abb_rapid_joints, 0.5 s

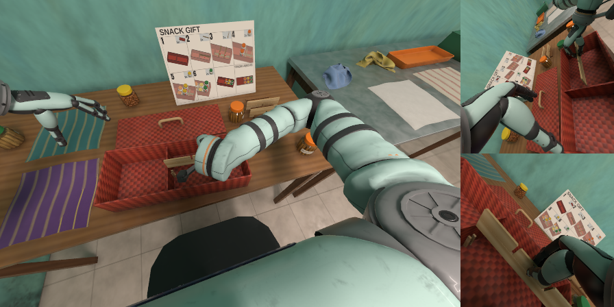R joints 74 36 -74 134 82 -136 153, 386 -35 121, 9 1 -100, 100 1 9, 0, tips 14 33 103, 17 43 105, 4 42 105. L joints 50 71 -17 118 121 -93 25, 450 223 252, 0 0 -100, -57 82 0, 81, tips 13 10 103, 18 -89 104, 3 -90 105. Torso joints 234. Base. Head -17 52. Camera 134 -21 543, 48 -18 -86, -29 -96 4
T_ROB_R: MoveAbsJ [73.9,36.4,-73.9,134.3,82.1,-136.1,153.2], vmax, fine, tool0;
T_ROB_R: g_MoveTo 0.0;
T_ROB_R: Set_thumb [13.6,32.7,103.5];
T_ROB_R: Set_index [17.4,43.0,104.9];
T_ROB_R: Set_middle [3.9,42.2,105.2];
T_ROB_L: MoveAbsJ [49.7,71.3,-17.4,118.3,120.7,-93.0,25.1], vmax, fine, tool0;
T_ROB_L: g_MoveTo 80.6;
T_ROB_L: Set_thumb [12.8,10.4,103.3];
T_ROB_L: Set_index [17.8,-89.1,104.2];
T_ROB_L: Set_middle [3.4,-89.6,105.2];
Set_torso [234.2];
Set_base [0.0,0.0,0.0];
Set_head [-17.2,51.7];

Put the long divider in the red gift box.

T_ROB_R: MoveAbsJ [71.1,35.8,-75.4,133.1,76.7,-133.9,150.8], vmax, fine, tool0;
T_ROB_R: g_MoveTo 0.2;
T_ROB_R: Set_thumb [17.9,66.5,82.9];
T_ROB_R: Set_index [15.7,20.3,91.5];
T_ROB_R: Set_middle [4.6,28.0,96.2];
T_ROB_L: Set_thumb [12.7,10.3,103.3];
T_ROB_L: Set_index [17.8,-89.0,104.3];
T_ROB_L: Set_middle [3.4,-89.5,105.2];
Set_base [0.0,-0.1,0.0];
